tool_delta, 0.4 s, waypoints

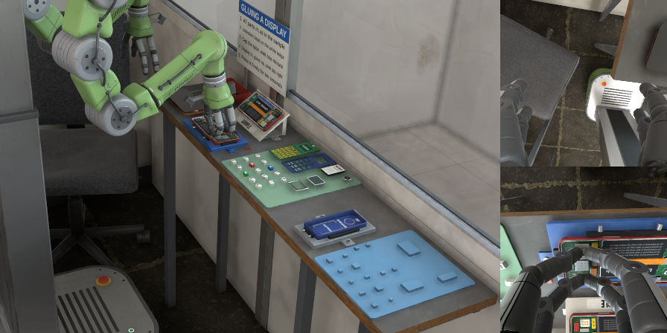R -31 927 1815, 15 99 8, -47 0 88, 1, tips 19 -8 147, 18 9 147, -18 6 146, -18 -5 146. L -297 883 2175, 0 100 0, 57 0 -82, 126, tips 18 74 147, 18 -74 147, -18 -74 147, -18 74 147. Base. Camera 961, 2 49 87, 100 -5 0

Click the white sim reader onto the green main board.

R494493487504498513506t500497500i500502500m500505501r500493501 L500500500500500501500 B500500500
